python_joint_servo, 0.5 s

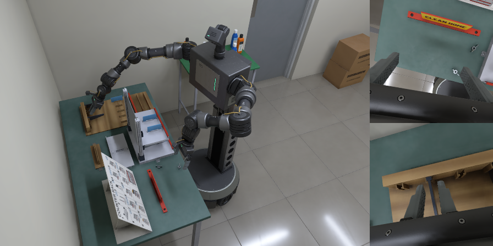R joints 85 41 -124 55 -28 -5 -51, 731 -522 948, 56 -16 -82, -27 -96 0, 24. L joints 112 41 -117 115 -66 -7 -31, 545 289 1108, 31 0 -95, -22 -97 -7, 110. Torso joints 861. Base. Camera 1158 1083 2428, -44 -55 -72, -80 60 3
right.servo_j([1.476, 0.715, -2.163, 0.961, -0.485, -0.091, -0.887])
right.gripper.move(0.024)
left.servo_j([1.960, 0.719, -2.048, 2.016, -1.159, -0.128, -0.545])
left.gripper.move(0.110)
torso.move(0.861)
base.move(0.000, 0.000, 0.000)

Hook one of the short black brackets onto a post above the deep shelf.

right.servo_j([1.450, 0.699, -2.164, 0.935, -0.453, -0.085, -0.897])
left.servo_j([1.959, 0.718, -2.048, 2.014, -1.159, -0.127, -0.547])
